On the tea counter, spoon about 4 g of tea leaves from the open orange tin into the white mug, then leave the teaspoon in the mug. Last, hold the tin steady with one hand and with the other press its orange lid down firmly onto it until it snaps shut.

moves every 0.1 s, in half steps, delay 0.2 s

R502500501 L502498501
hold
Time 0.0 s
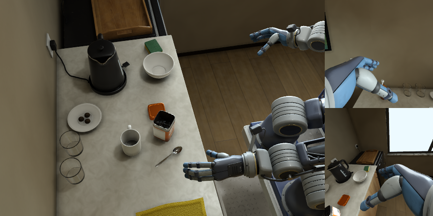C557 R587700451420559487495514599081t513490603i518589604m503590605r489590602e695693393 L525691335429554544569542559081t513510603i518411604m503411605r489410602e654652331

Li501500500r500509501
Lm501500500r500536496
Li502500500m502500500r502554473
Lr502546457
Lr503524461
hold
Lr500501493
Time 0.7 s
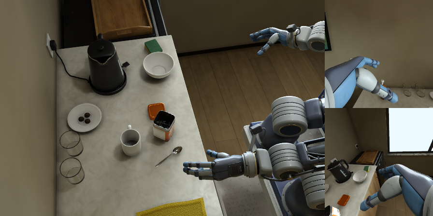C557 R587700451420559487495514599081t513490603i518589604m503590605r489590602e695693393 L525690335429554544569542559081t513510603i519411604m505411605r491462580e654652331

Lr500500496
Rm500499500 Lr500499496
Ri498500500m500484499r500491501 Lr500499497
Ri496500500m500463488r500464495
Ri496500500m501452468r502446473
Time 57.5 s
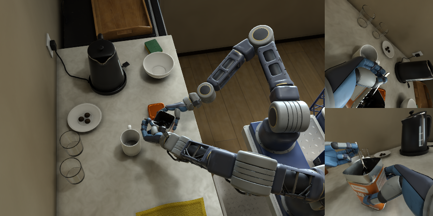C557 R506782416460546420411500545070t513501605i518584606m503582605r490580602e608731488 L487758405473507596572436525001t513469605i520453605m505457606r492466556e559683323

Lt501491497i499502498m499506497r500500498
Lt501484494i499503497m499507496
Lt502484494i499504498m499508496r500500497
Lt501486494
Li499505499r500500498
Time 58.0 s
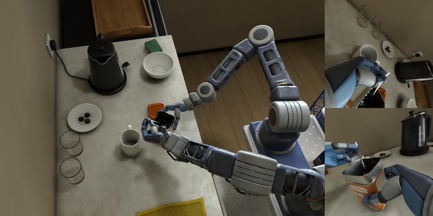C557 R506782416460546420411500545071t513500605i518585606m503581605r490580602e608732488 L487758405473507596572436525000t513467604i520456604m505458605r492466554e559683323

Lr500500498
Lr500500498
Li498505498r500500498
Lr500500498
Lr500500498
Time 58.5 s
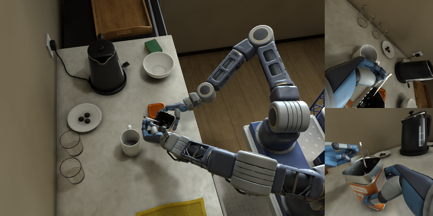C557 R506782416460546420411500545071t513500605i518585606m503581605r490580602e608732488 L487758405473507596572436525000t513462602i520457605m505461604r492466551e559683323

Lr500499498
Lt501493497i499504498m500503498r500499498
Lt500501501i500499500m500499500r500499498
Lt500502500i501499500r500499499
Lm500499500r500500501
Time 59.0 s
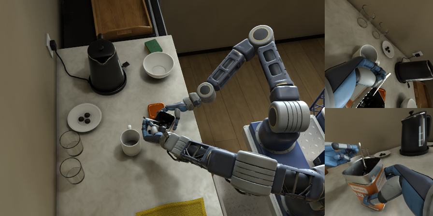C557 R506782416460546420411500545071t513500605i518585606m503581605r490579602e608732488 L487758405473507596572436525000t513462602i519456605m505461604r492465548e559683323

Lr500500502
Lt499500500r500500503
Li499501500r500500502
Lm500501500
hold
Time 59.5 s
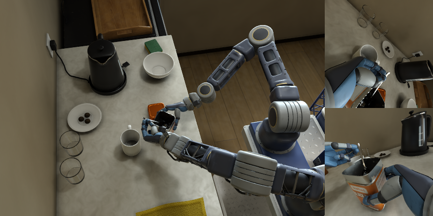C557 R506782416460546420411500545071t513500605i518585606m503581605r490579602e608732488 L487758405473507596572436525000t514464603i520455605m505459604r492465549e559683323

hold
Lr500500501
Lt499505501i501496500m501494501r500501502
Lt499512501i501490500m501485501r500501504
Lt499516501i501486500m501481501r500501504
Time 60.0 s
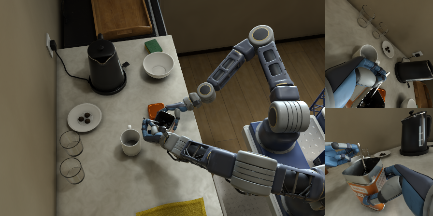C557 R506782416460546420411500545071t513500605i518585606m503581605r490579602e608732488 L487758405473507596572436525000t513465603i519455605m505460605r492465550e559683323

Li500488500
Lm500492500r500500502
hold
hold
hold
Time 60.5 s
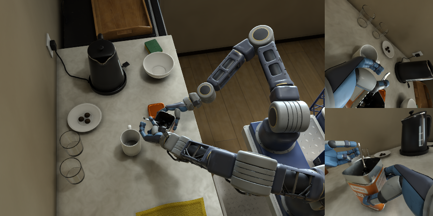C557 R506782416460546420411500545071t513500605i518585606m503581605r490579602e608732488 L487758405473507596572436525026t512480604i520441605m506441606r492466555e559683323

hold
hold
hold
hold
hold
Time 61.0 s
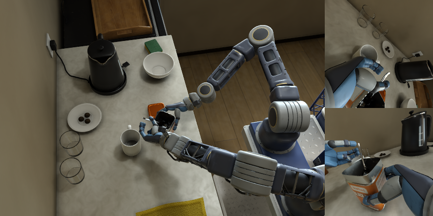C557 R506782416460546420411500545071t513500605i518585606m503581605r490579602e608732488 L487758405473507596572436525028t512481604i520440605m506440605r492466555e559683323

hold
hold
hold
hold
hold
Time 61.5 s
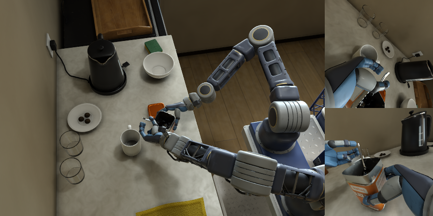C557 R506782416460546420411500545071t513500605i518585606m503581605r490579602e608732488 L487758405473507596572436525028t512481604i520440605m506440605r492466555e559683323

hold
hold
hold
hold
hold
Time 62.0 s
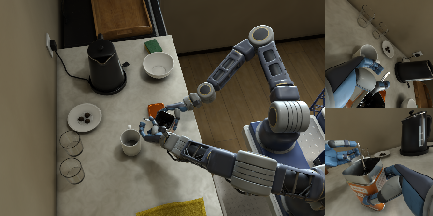C557 R506782416460546420411500545071t513500605i518585606m503581605r490579602e608732488 L487758405473507596572436525028t512481604i520440605m506440605r492466555e559683323

hold
hold
hold
hold
hold
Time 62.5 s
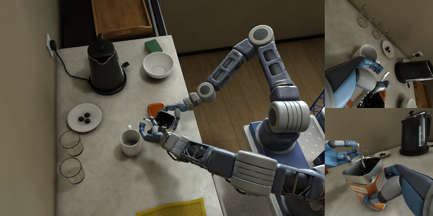C557 R506782416460546420411500545071t513500605i518585606m503581605r490579602e608732488 L487758405473507596572436525028t512481604i520440605m506440605r492466555e559683323

hold
hold
hold
hold
hold
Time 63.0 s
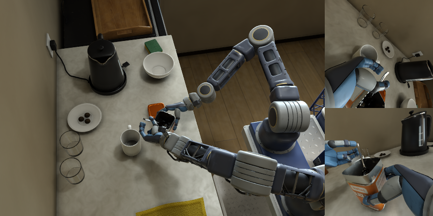C557 R506782416460546420411500545071t513500605i518585606m503581605r490579602e608732488 L487758405473507596572436525028t512481604i520440605m506440605r492466555e559683323

hold
hold
hold
hold
hold
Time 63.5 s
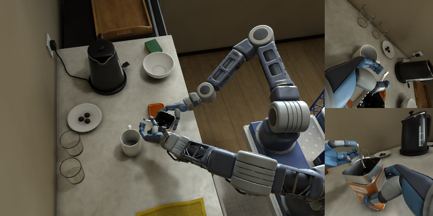C557 R506782416460546420411500545071t513500605i518585606m503581605r490579602e608732488 L487758405473507596572436525028t512481604i520440605m506440605r492466555e559683323

hold
hold
hold
hold
hold
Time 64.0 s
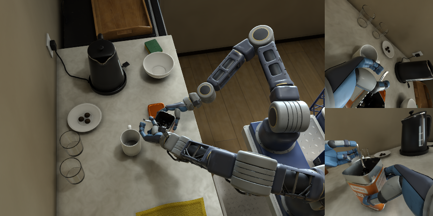C557 R506782416460546420411500545071t513500605i518585606m503581605r490579602e608732488 L487758405473507596572436525028t512481604i520440605m506440605r492466555e559683323

hold
hold
hold
hold
hold
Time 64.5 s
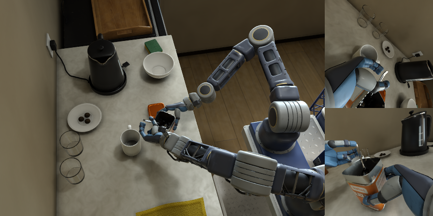C557 R506782416460546420411500545071t513500605i518585606m503581605r490579602e608732488 L487758405473507596572436525028t512481604i520440605m506440605r492466555e559683323

hold
hold
hold
hold
hold
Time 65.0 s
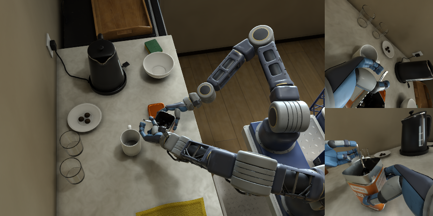C557 R506782416460546420411500545071t513500605i518585606m503581605r490579602e608732488 L487758405473507596572436525028t512481604i520440605m506440605r492466555e559683323

hold
hold
hold
hold
hold
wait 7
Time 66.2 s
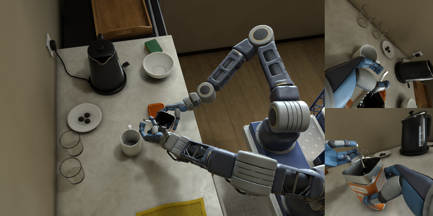C557 R506782416460546420411500545071t513500605i518585606m503581605r490579602e608732488 L487758405473507596572436525028t512481604i520440605m506440605r492466555e559683323

hold
hold
hold
hold
hold
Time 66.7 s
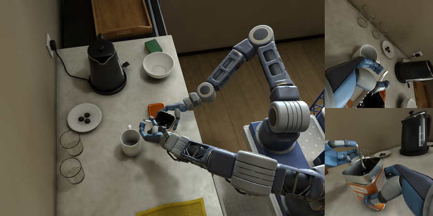C557 R506782416460546420411500545071t513500605i518585606m503581605r490579602e608732488 L487758405473507596572436525028t512481604i520440605m506440605r492466555e559683323

hold
hold
hold
hold
hold
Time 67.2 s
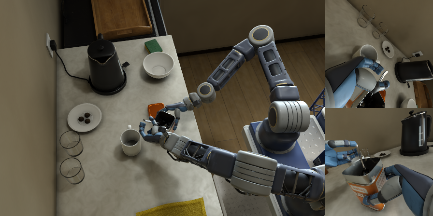C557 R506782416460546420411500545071t513500605i518585606m503581605r490579602e608732488 L487758405473507596572436525028t512481604i520440605m506440605r492466555e559683323

hold
hold
hold
hold
hold
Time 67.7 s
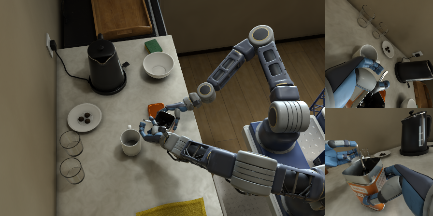C557 R506782416460546420411500545071t513500605i518585606m503581605r490579602e608732488 L487758405473507596572436525028t512481604i520440605m506440605r492466555e559683323

hold
hold
hold
hold
hold
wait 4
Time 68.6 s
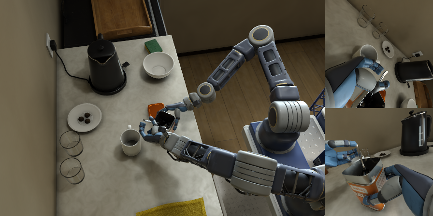C557 R506782416460546420411500545071t513500605i518585606m503581605r490579602e608732488 L487758405473507596572436525028t512481604i520440605m506440605r492466555e559683323

hold
hold
hold
hold
hold
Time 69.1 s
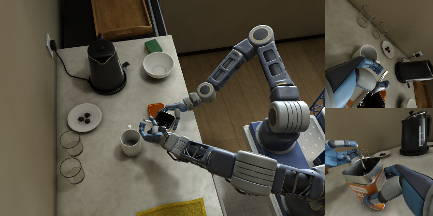C557 R506782416460546420411500545071t513500605i518585606m503581605r490579602e608732488 L487758405473507596572436525028t512481604i520440605m506440605r492466555e559683323

hold
hold
hold
hold
hold
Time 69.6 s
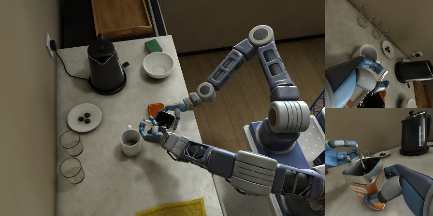C557 R506782416460546420411500545071t513500605i518585606m503581605r490579602e608732488 L487758405473507596572436525028t512481604i520440605m506440605r492466555e559683323

hold
hold
hold
hold
hold
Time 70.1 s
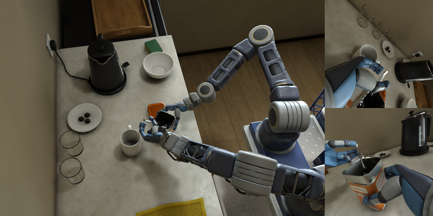C557 R506782416460546420411500545071t513500605i518585606m503581605r490579602e608732488 L487758405473507596572436525028t512481604i520440605m506440605r492466555e559683323

hold
hold
hold
hold
hold
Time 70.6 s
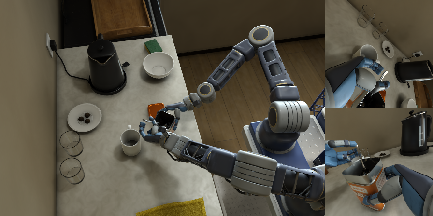C557 R506782416460546420411500545071t513500605i518585606m503581605r490579602e608732488 L487758405473507596572436525028t512481604i520440605m506440605r492466555e559683323

hold
hold
hold
hold
hold
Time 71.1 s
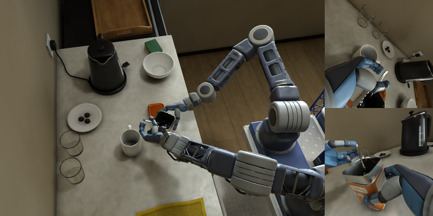C557 R506782416460546420411500545071t513500605i518585606m503581605r490579602e608732488 L487758405473507596572436525028t512481604i520440605m506440605r492466555e559683323

hold
hold
hold
hold
hold
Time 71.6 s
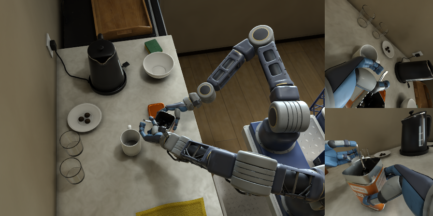C557 R506782416460546420411500545071t513500605i518585606m503581605r490579602e608732488 L487758405473507596572436525028t512481604i520440605m506440605r492466555e559683323

hold
hold
hold
hold
hold
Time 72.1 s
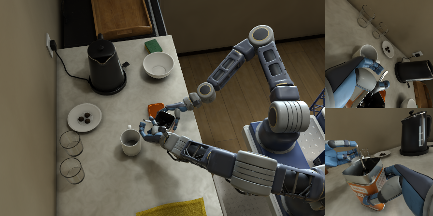C557 R506782416460546420411500545071t513500605i518585606m503581605r490579602e608732488 L487758405473507596572436525028t512481604i520440605m506440605r492466555e559683323

hold
L500498500501504498500
L500500500501506498500
L497502501501508496500
L499502502501510496500
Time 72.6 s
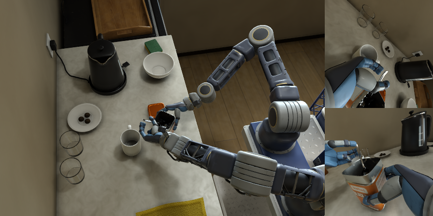C557 R506782416460546420411500545071t513500605i518585606m503581605r490579602e608732488 L487758405474507596572435524028t512481604i520440605m506440605r492466555e558684322

L499500502501508498500
L500498500500506500500
hold
L501498498
hold
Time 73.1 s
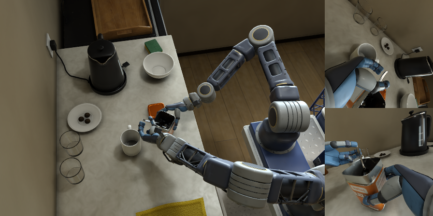C557 R506782416460546420411500545071t513500605i518585606m503581605r490579602e608732488 L486759405481507598572434519028t512481604i520440605m506440605r492466555e556688317

hold
hold
hold
Lt500496501i500504501m500506500
hold
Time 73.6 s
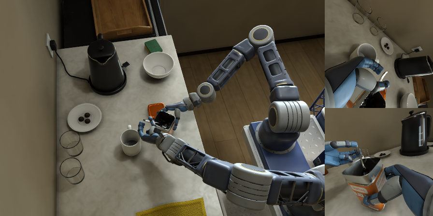C557 R506782416460546420411500545071t513500605i518585606m503581605r490579602e608732488 L486759405482507598573434518028t512481604i520440605m506440605r492466555e556689316

Lt500496500i500505500
Lt500494500i500507500m500506500
Lt500494500i500507500m500506500
Lt500495500i500506500m500506500
Lt500495500i500507500m500506500
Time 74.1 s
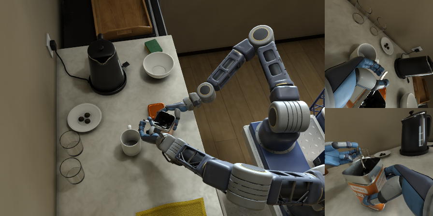C557 R506782416460546420411500545071t513500605i518585606m503581605r490579602e608732488 L486759405482507598573434518018t513477605i520446606m506446606r492466555e556689316

Lt500494500i500507500m500506500
Li500507500m500506500
Lt500494500
Lt500496499i499504499m499502499
Lt501491496i498505498m499504497r500500499
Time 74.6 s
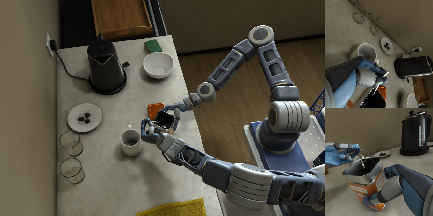C557 R506782416460546420411500545071t513500605i518585606m503581605r490579602e608732488 L486759405482507598573434518001t513469605i520455606m506456606r492466555e556689316

Lt501486494i497508497m499506496r500500497
Lt502483493i497509496m499507496
hold
Lr500500498
Lt502485494r500500498
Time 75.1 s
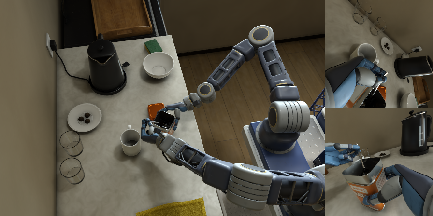C557 R506782416460546420411500545071t513500605i518585606m503581605r490579602e608732488 L486759405482507598573434518000t512467604i519457606m505457605r492466553e556689316

Lr500500498
hold
Lr500500498
hold
hold
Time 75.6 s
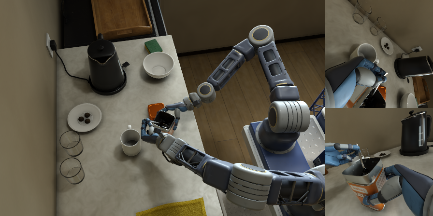C557 R506782416460546420411501545071t513500605i518585606m503581605r490579602e608732488 L486759405482507598573434518000t512467604i519457606m504457605r492466551e556689316

L504492500499500508500r500499498
L508484501496498516500
L512478503492496525500
L516474502491496533500
L516472502491496535500t502485494r500499499e521466549
